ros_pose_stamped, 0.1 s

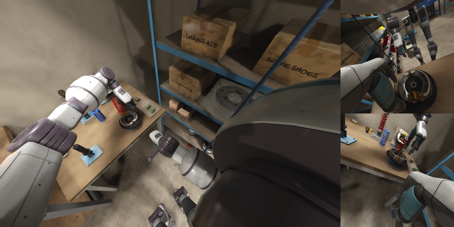R 396 -132 767, 1 0 -100, 99 -10 1, 19, tips 21 30 153, 23 85 155, 9 54 93. L 700 -100 861, -2 -1 -100, 89 46 -2, 39, tips 21 -15 154, 21 -95 155, 9 -54 93. Base. Camera 125 -42 1506, 46 -34 -82, -59 -81 0
right_pose: {position: {x: 0.3957, y: -0.1321, z: 0.7670}, orientation: {x: 0.742, y: 0.671, z: 0.004, w: 0.004}}
right_gripper: {position: 0.0190}
right_thumb: {thumb_x: 0.0213, thumb_y: 0.0303, thumb_z: 0.1528}
right_index: {index_x: 0.0226, index_y: 0.0854, index_z: 0.1549}
right_middle: {middle_x: 0.0086, middle_y: 0.0541, middle_z: 0.0932}
left_pose: {position: {x: 0.7004, y: -0.1003, z: 0.8609}, orientation: {x: -0.518, y: -0.855, z: 0.009, w: 0.009}}
left_gripper: {position: 0.0391}
left_thumb: {thumb_x: 0.0212, thumb_y: -0.0149, thumb_z: 0.1541}
left_index: {index_x: 0.0213, index_y: -0.0947, index_z: 0.1545}
left_middle: {middle_x: 0.0086, middle_y: -0.0541, middle_z: 0.0925}
base: {forward: 0.0000, left: 0.0000, turn_left: 0.000}

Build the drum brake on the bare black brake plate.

right_pose: {position: {x: 0.3946, y: -0.1325, z: 0.7659}, orientation: {x: 0.742, y: 0.671, z: 0.004, w: 0.003}}
right_gripper: {position: 0.0192}
right_thumb: {thumb_x: 0.0212, thumb_y: 0.0304, thumb_z: 0.1528}
right_index: {index_x: 0.0232, index_y: 0.0852, index_z: 0.1549}
right_middle: {middle_x: 0.0086, middle_y: 0.0541, middle_z: 0.0933}
left_pose: {position: {x: 0.7083, y: -0.1512, z: 0.8512}, orientation: {x: -0.399, y: -0.916, z: 0.023, w: 0.026}}
left_gripper: {position: 0.0340}
left_thumb: {thumb_x: 0.0213, thumb_y: -0.0198, thumb_z: 0.1531}
left_index: {index_x: 0.0215, index_y: -0.0943, index_z: 0.1544}
left_middle: {middle_x: 0.0086, middle_y: -0.0539, middle_z: 0.0923}
base: {forward: -0.0002, left: 0.0001, turn_left: 0.000}
